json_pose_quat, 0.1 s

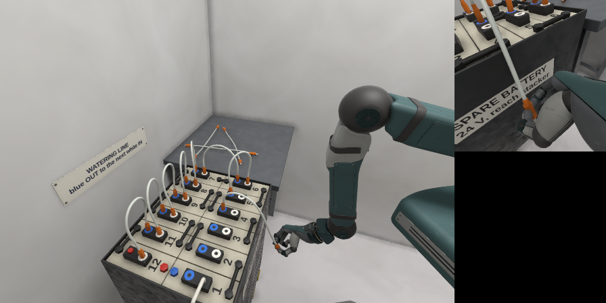R 241 414 785, -31 65 -69, 95 14 -29, 0, tips 19 35 106, 19 57 109, 6 44 65. Base. Camera -173 637 1479, 83 -11 -54, -13 -99 -1
{"arm": {"position": [0.241, 0.414, 0.785], "rotation": [0.367, -0.642, -0.658, -0.138], "gripper": 0.000, "thumb": [0.019, 0.035, 0.106], "index": [0.019, 0.057, 0.109], "middle": [0.006, 0.044, 0.065]}, "base": [0.000, 0.000, 0.000]}

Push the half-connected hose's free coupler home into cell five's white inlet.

{"arm": {"position": [0.241, 0.414, 0.792], "rotation": [0.368, -0.641, -0.658, -0.141], "thumb": [0.021, 0.059, 0.089], "index": [0.024, 0.032, 0.088], "middle": [0.006, 0.044, 0.064]}}
